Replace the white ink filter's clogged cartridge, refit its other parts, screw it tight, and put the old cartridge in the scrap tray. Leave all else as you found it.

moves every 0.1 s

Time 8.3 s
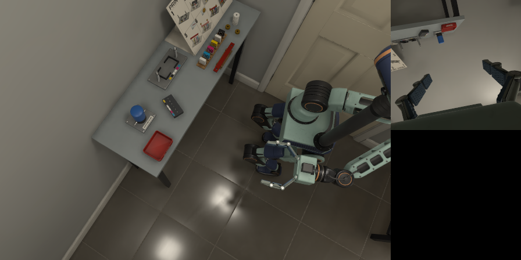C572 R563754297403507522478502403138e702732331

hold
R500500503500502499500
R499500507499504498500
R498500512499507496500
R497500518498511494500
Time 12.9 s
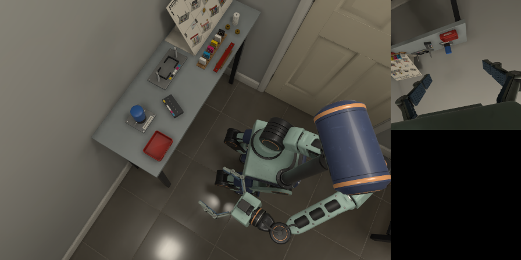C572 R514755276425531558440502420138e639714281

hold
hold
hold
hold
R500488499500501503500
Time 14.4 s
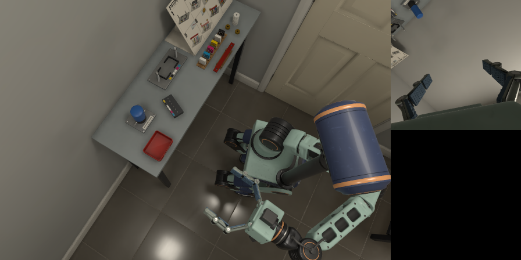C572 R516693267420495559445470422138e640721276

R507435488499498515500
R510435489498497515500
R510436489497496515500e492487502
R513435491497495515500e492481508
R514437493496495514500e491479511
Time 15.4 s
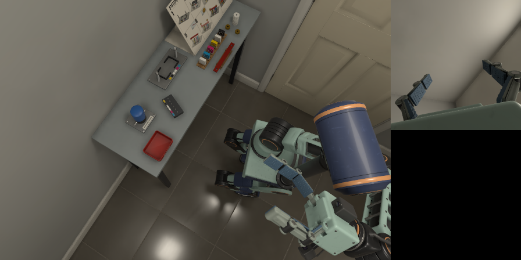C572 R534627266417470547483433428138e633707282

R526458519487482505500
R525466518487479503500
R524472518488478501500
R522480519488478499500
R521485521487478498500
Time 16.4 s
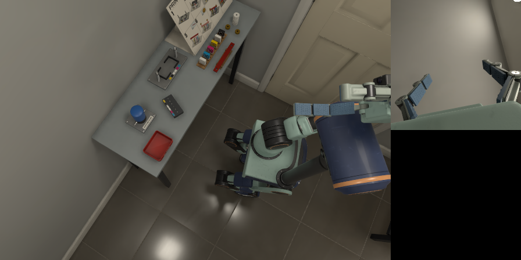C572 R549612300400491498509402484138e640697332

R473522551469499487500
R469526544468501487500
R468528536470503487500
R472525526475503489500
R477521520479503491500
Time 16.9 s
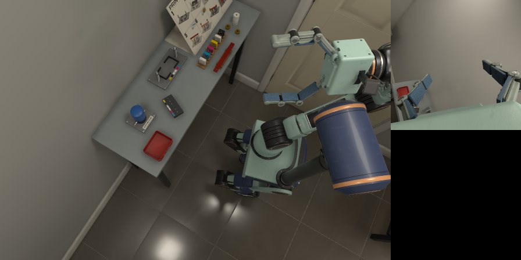C572 R533626319401512498488408537138e638696338

R484516514485503493500
R489511509490503495500
R494506504495502497500
hold
hold
hold
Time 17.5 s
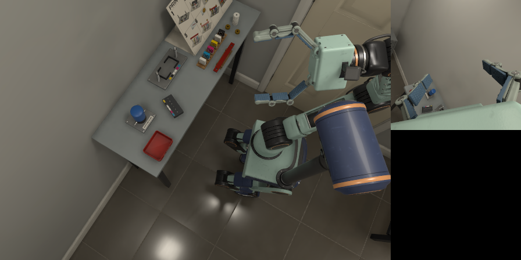C572 R529630323402519499484415549138e637695337

R493508505493502498500
R484517511485504494500
R473527517476507490500
R466534521469510487500
R461541523465513486500
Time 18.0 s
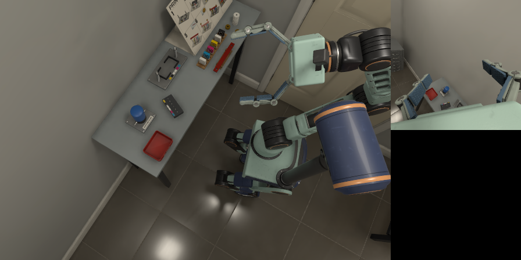C572 R518641329405532501480439576138e633692334

R460544523463516485500
R459547522463520484500
R460547521463522484500
R460547519464525485500
R461548519465527485500
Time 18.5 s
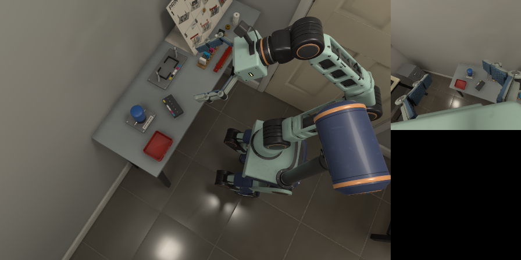C572 R497666341419559503508507599138e618683325

R461548517466530485500
R461548517467532485500
R461549515469534486500
R460550515471536487500
R461549514474537488500
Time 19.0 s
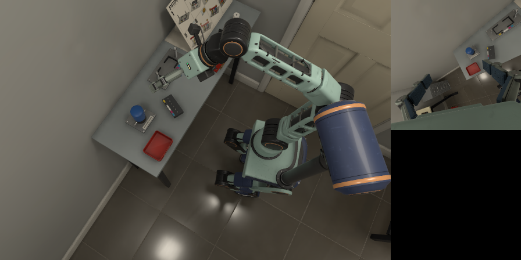C572 R476693350441580504568547557138e592676324

R461550514476539488500
R464551514478540489500
R466552513479542490500
R469553512480544490500
R470555511482546490500
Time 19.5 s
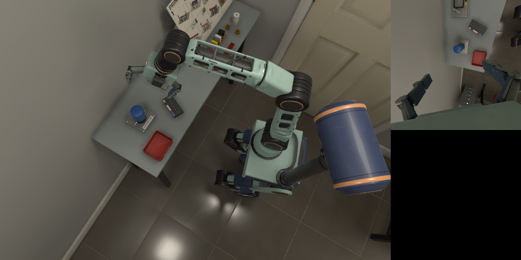C572 R456721357464593504589536472138e565677333

R473555511485546490500
R476555509486547490500
R477556509488548491500
R478555508490547491500
R480552506492545492500
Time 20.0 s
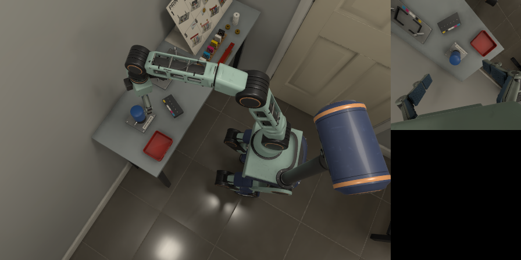C572 R443751362486599503535508407138e538686338

R482547505494541492500
R487534503496531495500
R491523502498521497500
R494518503499517497500e480514487
R493517502499514497500e477516476
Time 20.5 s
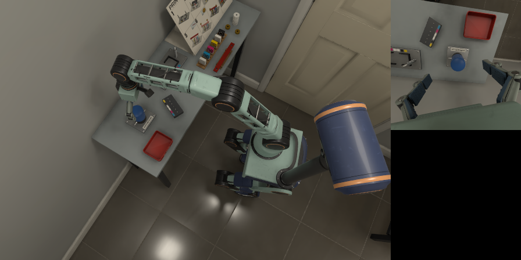C572 R437769364498600500481500402138e522697338

R493514500499512498500e478518473
R496507501500508499500e486513481
Re494505492
R500500501
hold
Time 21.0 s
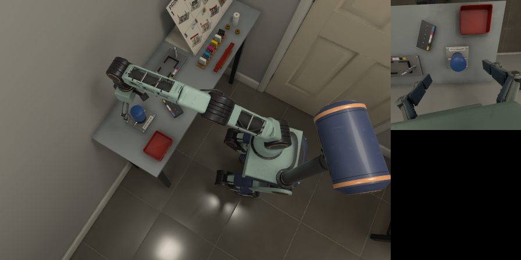C572 R435773364500600500470500405138e516702330

hold
R500500500
R500501500500500500460
R498507499500499500460
R495516498500499500460
R494525497500499500460
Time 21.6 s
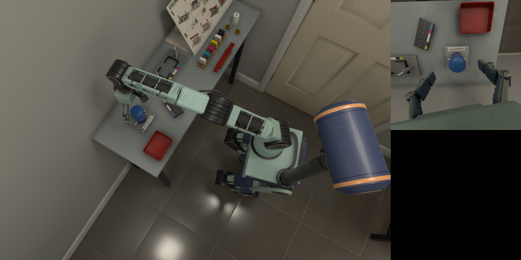C572 R433777364500600500471500404113e515703330

R495530497500499500460
R497531498500499500471
R499529500
R500523501
R500516500
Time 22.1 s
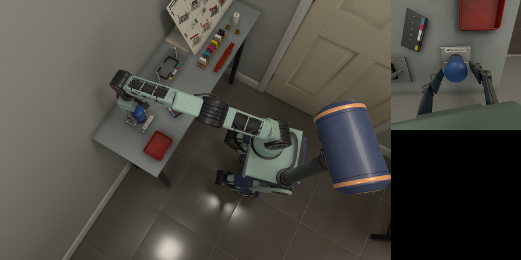C572 R432792363500600500472500404077e512707329

R500509500
R500505500
hold
hold
R500500500500500500471
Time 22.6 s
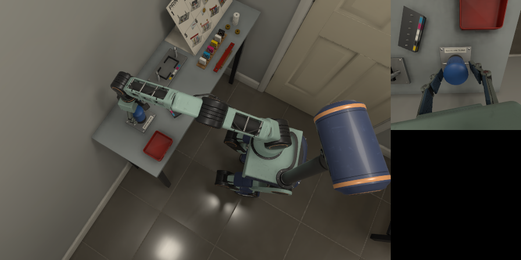C572 R432794363500600500472500404077e511707328

hold
hold
hold
hold
hold
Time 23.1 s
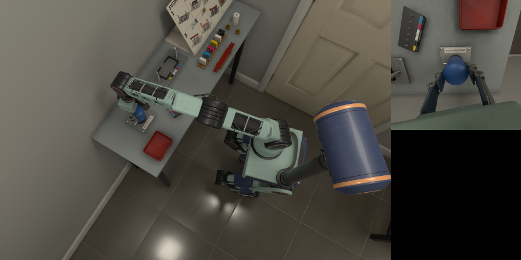C572 R432794363500600500472500404056e511707328

hold
hold
R500500500500494500500
R500500500500486500500
R500500500500468500500
R500500500500452501500
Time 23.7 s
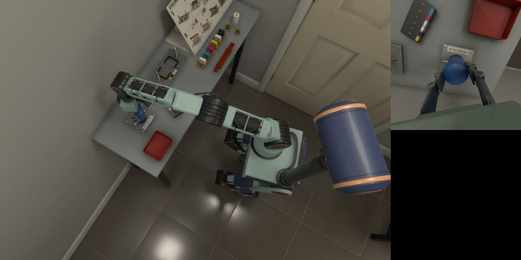C572 R432794363500600500505500400056e512707330

R500500500500445501500
R500500501500445501500
R500499501500444501500
R500499501500445501500
R500499501500445502500
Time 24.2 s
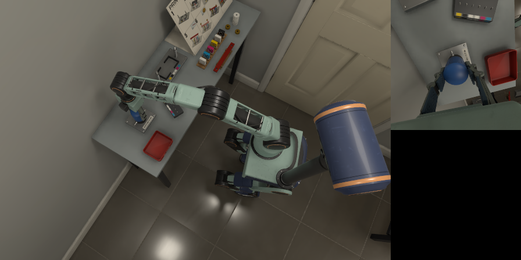C572 R432794363501600500589499454056e513706335

R500499501500445502500
R499499501500446502500
R499499501500444502500
R499499501500445502500
R499499501500445502500
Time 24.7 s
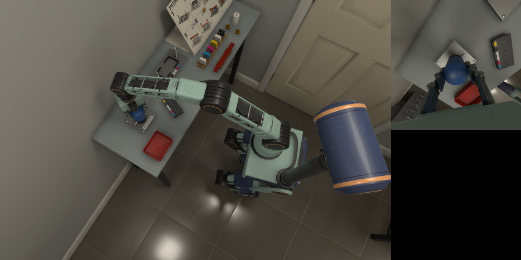C572 R432794363502600500585498552056e515705341

R499499501500446502500
R499499501499445502500
R498499501499444502500
R498499501499445502500
R498499501499445502500
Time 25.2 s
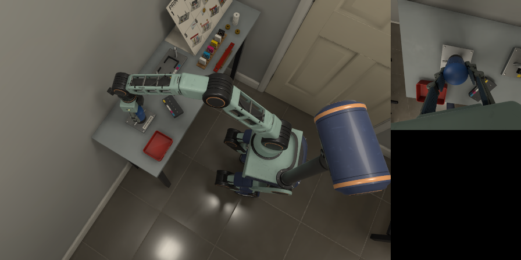C572 R433794363500600501498499600056e517704347

R498499500499446501500
R498499500499445501500
R498499500499445501500
R498499500499445501500
R498498500500444501500
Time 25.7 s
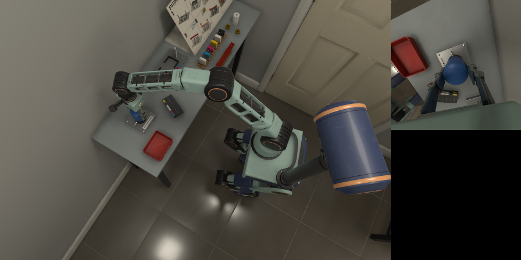C572 R432794363500600500413500549056e518705353

R498498499500445501500
R499498499500446501500
R499498499500444501500
R499498499500445501500
R499498499500445501500
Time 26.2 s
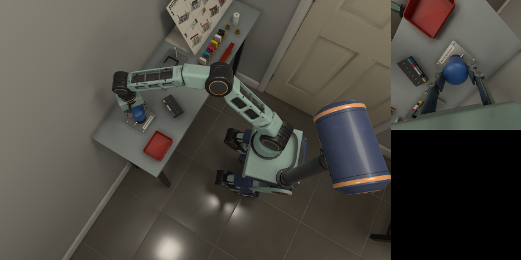C572 R432794363501600500413501451056e519707359

R500498499500445501500
R500498499500445501500
R500498499500448501500
R500498500499464501500
R500498500499482501514
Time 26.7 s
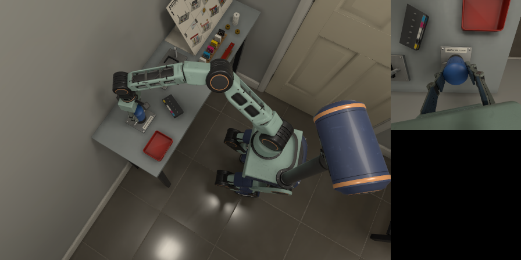C572 R432793363500600500479500402056e519709363

hold
hold
R500501500500500500500
hold
hold
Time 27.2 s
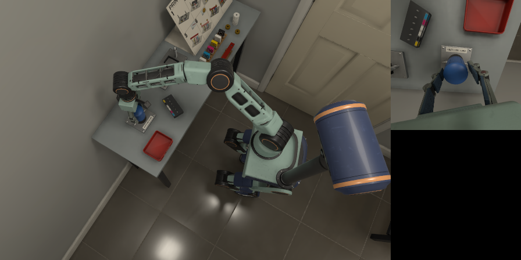C572 R432793363500600500482500402070e519709364

R500501500499516500500
R500501500499532500500
R500500500500543499500
R501499500500550499500e499497492
R500500500500554500500
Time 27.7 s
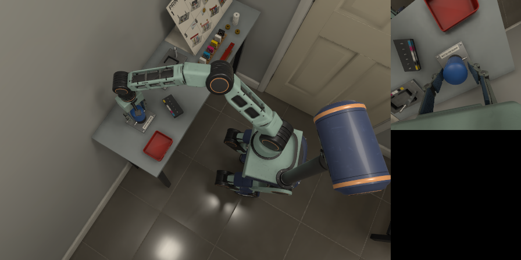C572 R432793363500600500423500437070e519708361

R500500501500554500500
R500500499499553499500
R500500500499554499500
R500500500500553499500
R500500500500553500500
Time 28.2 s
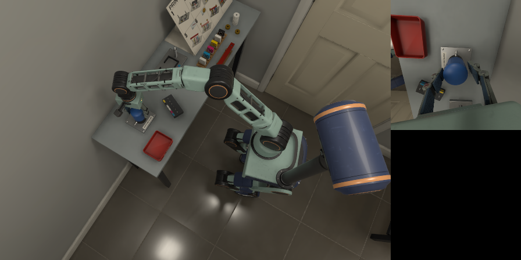C572 R432793363500600500405500531070e518706355

R500500500500554500500
R500500501500554499500
R499500500499553499500
R500500500499553500500
R501500500500553500500
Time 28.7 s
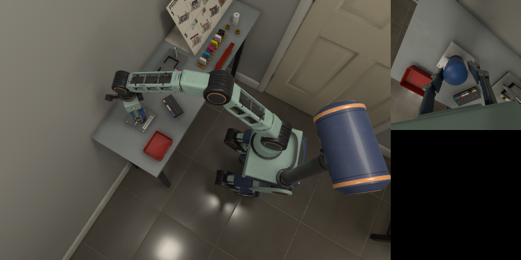C572 R432793363499600500476500597070e517705349

R500500499500554499500
R500501500500554499500
R500500501500553499500
R500500500499553500500
R500500500499553500500
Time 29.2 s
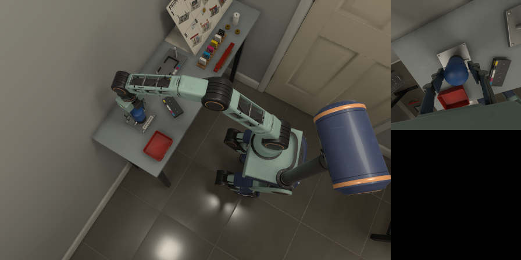C572 R432793363500600500569501572070e516704343

R500500500500554499500
R500500500500554499500
R500501500500553500500
R500501500500554500500
R500500500499554500500
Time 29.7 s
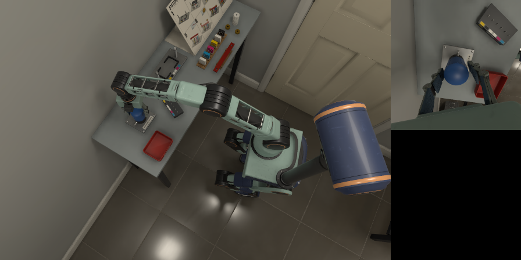C572 R432793363500600500598500480070e515705338

R500500500499554499500
R500500500500554499500
R499500500500554499500
R500500500500554500500
R501500501500553500500
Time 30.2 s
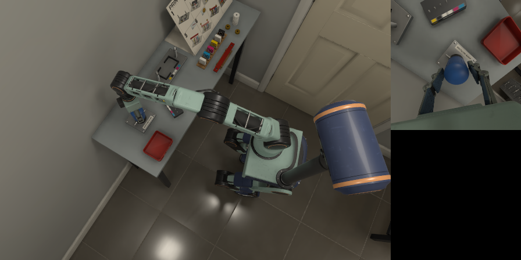C572 R432793363500600500535500406070e513706332

R501501500500552499500
R500501500499550499500
R499500500500535500500
R500499500500519500500
hold
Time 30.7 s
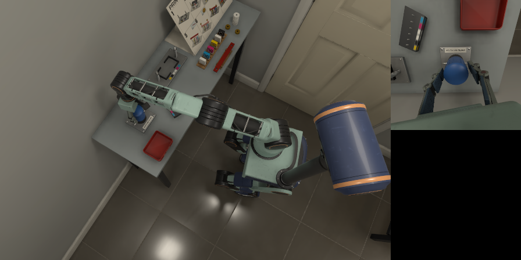C572 R432793363500600500472500404070e511707328

hold
R500500500500500500500
R500500500500500500478
hold
hold
hold
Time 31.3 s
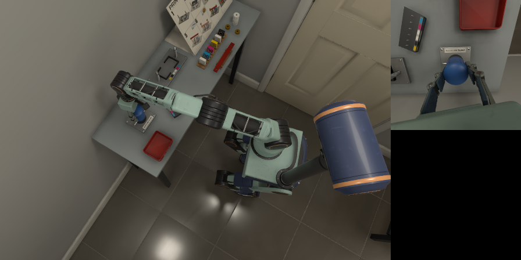C572 R432793363500600500472500404056e511707328

hold
hold
hold
hold
R500500500500488500500
R500500500501475500500
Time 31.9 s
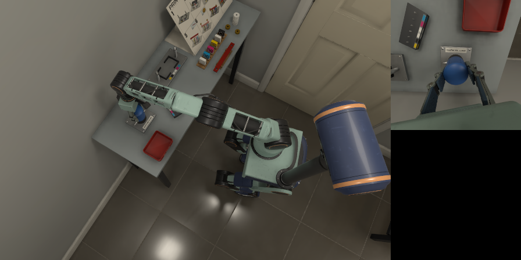C572 R432793363500600500484500401056e511707328

R500500500501461501500
R500500500501452501500
R500500501501447501500
R500500501501446501500
R500500501501446501500
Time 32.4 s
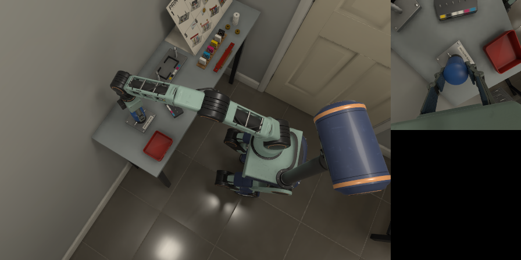C572 R432793363501600499568499427056e513706333

R500500501501446501500
R500500501501445502500
R500499501501446502500
R499499501501446502500
R499499501501445502500
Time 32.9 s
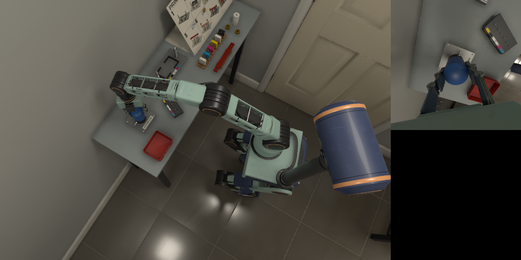C572 R432793363502600500598498521056e514705339

R499499501500446502500
R499499501500446503500
R499499501500445503500
R499499501499445502500
R498499501499446502500
